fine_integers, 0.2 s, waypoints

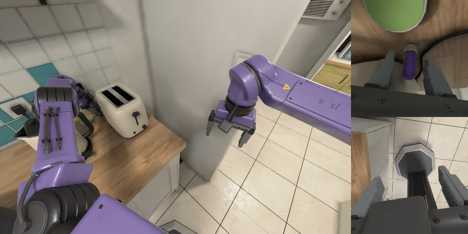R 424 2 1134, 0 0 -100, 0 -100 0, 94. L 440 704 954, 25 -28 -93, 74 67 0, 48. Base. Camera 123 36 1483, 63 31 -71, 44 -90 0
42387,229,113396,-31413,0,15,9400,44017,70417,95434,11271,25409,-2175,4841,0,0,0

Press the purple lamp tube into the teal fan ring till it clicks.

42379,198,113398,-31410,-2,12,9400,44025,70407,95487,11270,25411,-2167,4841,-2,0,0
